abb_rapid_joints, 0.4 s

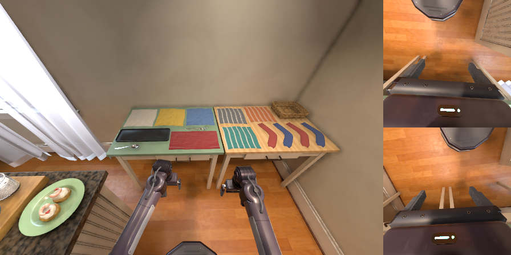R joints -12 0 0 107 -3 -95 3, 386 -218 877, 0 0 -100, 0 100 0, 110. L joints -2 1 -18 96 8 -94 9, 425 126 866, 0 0 -100, 0 100 0, 110. Torso joints 872. Base. Head 0 43. Camera 135 -1 1588, 73 0 -68, 0 -100 0
T_ROB_R: MoveAbsJ [-12.5,-0.2,-0.5,107.5,-2.7,-95.0,3.1], vmax, fine, tool0;
T_ROB_R: g_MoveTo 110.0;
T_ROB_L: MoveAbsJ [-2.3,1.3,-17.6,96.3,8.3,-93.8,9.4], vmax, fine, tool0;
T_ROB_L: g_MoveTo 110.0;
Set_torso [871.8];
Set_base [0.0,0.0,0.0];
Set_head [0.0,43.1];

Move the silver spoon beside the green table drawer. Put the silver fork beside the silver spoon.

T_ROB_R: MoveAbsJ [-12.5,-0.1,-0.5,107.5,-2.7,-95.0,3.2], vmax, fine, tool0;
T_ROB_L: MoveAbsJ [-2.3,1.3,-17.6,96.4,8.3,-93.8,9.4], vmax, fine, tool0;
Set_base [90.5,23.9,0.2];
Set_head [0.1,43.1];
